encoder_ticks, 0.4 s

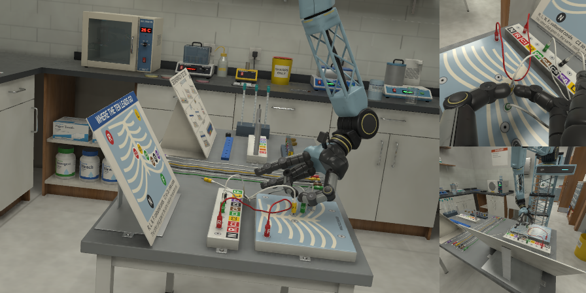R joints 26 85 -12 121 -54 -75 65, 506 -112 870, 65 43 -63, 61 -79 10, 4, tips 0 -16 157, 30 117 163, 0 12 158, -30 119 162. Torso joints 829. Camera 909 1137 1298, -15 -96 -24, -99 13 9
2339,3017,1916,3422,1430,1196,2792,4,0,-16,157,30,117,163,0,12,158,-30,119,162,829

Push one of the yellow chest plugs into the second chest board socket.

2363,2995,1878,3463,1388,1168,2780,16,0,-21,158,30,125,156,0,18,160,-30,125,157,828
